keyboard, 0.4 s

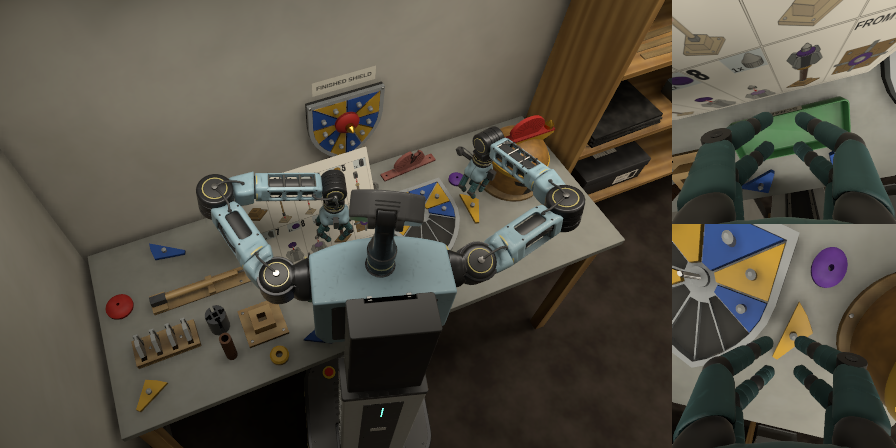R 427 1401 1078, 0 100 0, 73 0 69, 21, tips 19 -19 131, 19 19 131, -19 19 131, -19 -19 131. L -11 1379 898, 0 100 -1, 99 0 13, 22, tips 19 19 131, 19 -19 131, -19 -19 131, -19 19 131. Base. Camera 1515, 0 83 56, 100 0 0

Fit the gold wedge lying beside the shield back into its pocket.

R> d14 f31 s6 e22
